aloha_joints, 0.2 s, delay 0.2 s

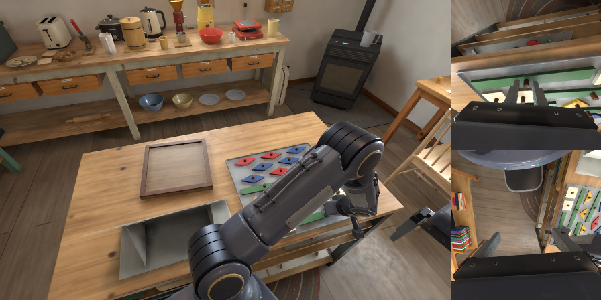R joints -46 24 -4 88 -13 83 45, 377 1 398, 0 0 -100, 0 100 0, 110. L joints -9 62 -13 87 -53 36 110, 559 239 33, 16 33 -93, -90 44 0, 27. Torso joints 588. Base. Head 62 46. Camera 11 70 803, 33 61 -72, 88 -47 0
[-0.150, 1.086, -0.228, 1.511, -0.926, 0.621, 1.926, 0.24, -0.795, 0.414, -0.073, 1.528, -0.233, 1.441, 0.783, 1.00, 0.588, 0.000, 0.000, 0.000, 1.077, 0.802]

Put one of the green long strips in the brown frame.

[-0.150, 1.082, -0.227, 1.511, -0.924, 0.625, 1.921, 0.08, -0.795, 0.414, -0.073, 1.528, -0.233, 1.441, 0.782, 1.00, 0.588, 0.000, 0.000, 0.000, 1.077, 0.802]
